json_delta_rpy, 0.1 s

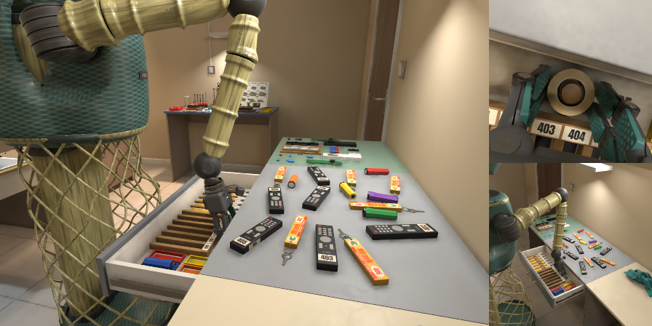R 520 -202 711, 26 -4 -96, -17 -98 -1, 60. Base. Camera 661 -1015 1214, -10 94 -31, 99 10 -1

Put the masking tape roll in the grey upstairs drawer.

{"arm": {"grip": 0.57}}
